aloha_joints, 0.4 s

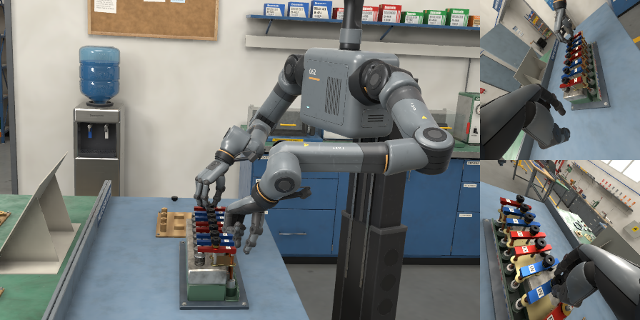R joints 1 47 -48 127 2 -64 51, 431 -124 175, 0 0 -100, 97 25 0, 15, tips 16 32 123, 25 64 124, 6 63 124, -13 41 62. L joints 15 64 -24 103 90 -58 -60, 539 299 217, 17 4 -98, -25 97 0, 13, tips 16 -26 123, 25 -67 125, 6 -43 74, -13 -40 67. Torso joints 892. Base. Camera 1128 1417 719, -44 -87 -23, -89 45 5
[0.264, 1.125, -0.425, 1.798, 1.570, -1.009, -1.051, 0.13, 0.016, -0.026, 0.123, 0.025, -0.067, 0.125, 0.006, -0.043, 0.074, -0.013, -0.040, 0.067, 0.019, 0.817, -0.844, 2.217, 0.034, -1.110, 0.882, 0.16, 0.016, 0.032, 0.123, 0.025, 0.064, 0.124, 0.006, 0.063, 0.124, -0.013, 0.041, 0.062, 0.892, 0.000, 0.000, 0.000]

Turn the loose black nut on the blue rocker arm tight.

[0.265, 1.126, -0.425, 1.801, 1.569, -1.010, -1.047, 0.13, 0.016, -0.026, 0.123, 0.025, -0.067, 0.125, 0.006, -0.043, 0.074, -0.013, -0.040, 0.066, -0.005, 0.559, -0.861, 2.126, -0.262, -1.460, 1.236, 0.00, 0.022, 0.064, 0.108, 0.024, 0.049, 0.119, 0.006, 0.046, 0.116, -0.013, 0.041, 0.059, 0.891, 0.000, 0.000, 0.000]
